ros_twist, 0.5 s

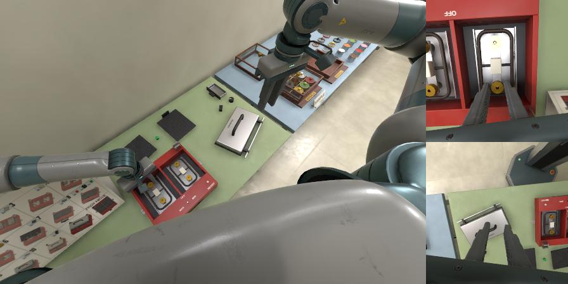R 407 -301 379, 0 1 -100, -19 98 1, 30. L 384 179 56, -1 0 -100, -50 86 0, 30. Base. Camera 118 -22 780, 46 -15 -87, -32 -95 0

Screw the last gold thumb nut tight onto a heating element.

right_twist: {linear: {x: 0.000, y: 0.001, z: 0.000}, angular: {x: 0.00, y: 0.00, z: 0.00}}
right_gripper: {position: 0.030}
left_twist: {linear: {x: -0.001, y: 0.001, z: -0.001}, angular: {x: -0.01, y: 0.01, z: 2.03}}
left_gripper: {position: 0.030}
cmd_vel: {linear: {x: 0.000, y: 0.000}, angular: {z: 0.000}}
